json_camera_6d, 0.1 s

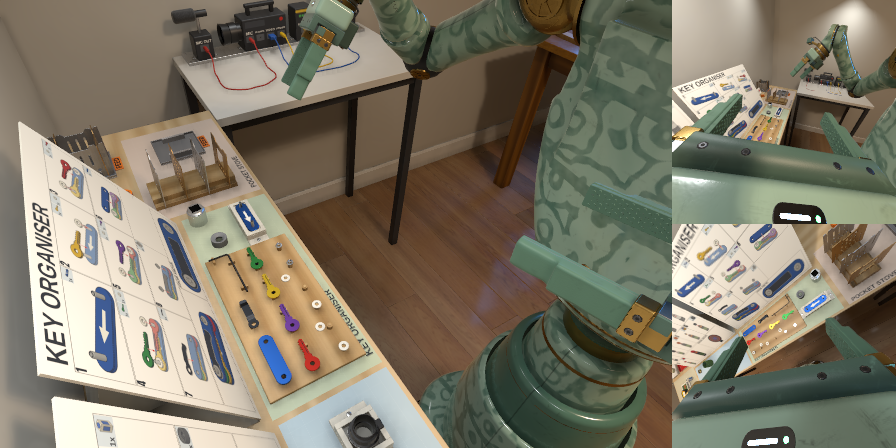R -63 -208 642, -49 82 30, -18 -43 89, 110. L 176 1 326, -67 -46 58, 74 -36 57, 110. Base. Camera 577, 1 -73 -69
{"right": {"position": [-0.063, -0.208, 0.642], "rotation": [-0.854, -0.381, -0.353, -0.175, -0.429, 0.886], "gripper": 0.110}, "left": {"position": [0.176, 0.001, 0.326], "rotation": [0.058, -0.811, -0.582, 0.740, -0.356, 0.571], "gripper": 0.110}, "base": [0.000, 0.000, 0.000]}

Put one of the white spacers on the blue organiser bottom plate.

{"right": {"position": [-0.069, -0.171, 0.636], "rotation": [-0.895, -0.360, -0.265, -0.107, -0.402, 0.909], "gripper": 0.110}, "left": {"position": [0.176, 0.001, 0.326], "rotation": [0.059, -0.811, -0.582, 0.740, -0.355, 0.571], "gripper": 0.110}, "base": [0.000, 0.000, 0.000]}
